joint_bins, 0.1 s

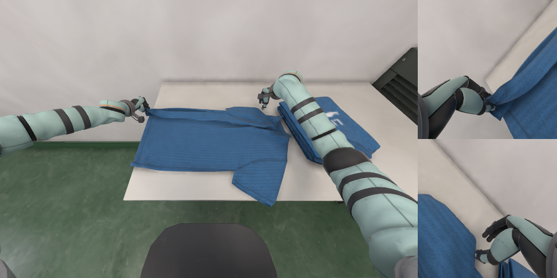R joints 57 36 -22 73 56 -85 52, 684 -259 67, 3 0 -100, 100 -5 3, 28, tips 13 19 104, 18 59 105, 3 60 105. L joints 73 68 -83 87 30 -30 87, 666 299 48, 34 -5 -94, -93 13 -35, 0, tips 13 -35 105, 19 -44 106, 3 -38 105. Torso joints 208. Base. Head 0 45. Camera 162 0 518, 58 0 -82, 0 -100 0

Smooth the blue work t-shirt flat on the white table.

135 123 126 112 126 134 122 89 128 128 128 128 128 128 128 128 128 128 128 128 128 128 128 128 0 128 128 128 128 128 128 128 128 128 128 128 128 128 128 128
